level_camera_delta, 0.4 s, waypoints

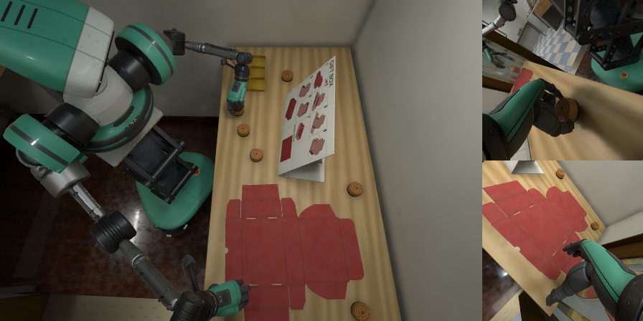R -78 811 -60, -20 98 -6, 95 21 23, 96, tips 15 -12 123, 21 106 124, 4 106 125, -13 107 122, -28 104 102. L -45 942 674, 16 98 -14, 53 3 85, 34, tips 15 -13 125, 16 -79 125, 6 -45 63, -10 -42 56, -22 -42 51. Base. Camera 1758, -3 92 40, 100 3 0

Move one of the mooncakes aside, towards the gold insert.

R500500500 L499511501501500500502t500502500i500498500r500500500l501500500 B500500500
